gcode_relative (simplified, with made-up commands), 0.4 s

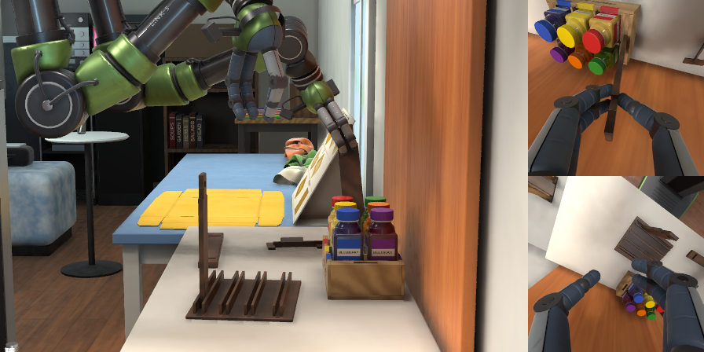R 438 -251 332, 0 1 -100, -57 82 0, 41, tips 0 -30 145, 12 28 147, -12 29 146. L 600 143 232, 48 -32 -82, 7 94 -33, 1, tips 0 9 144, 12 -10 146, -12 -10 146. Base. Camera 475 -1487 425, -2 99 -15, 100 2 0

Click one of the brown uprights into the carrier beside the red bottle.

T1 G91 G1 X0.0 Y0.0 Z0.0 A0.0 B0.0 C0.0 S41.2
T2 G91 G1 X2.9 Y-15.7 Z-0.4 A5.0 B0.9 C0.0 S0.0
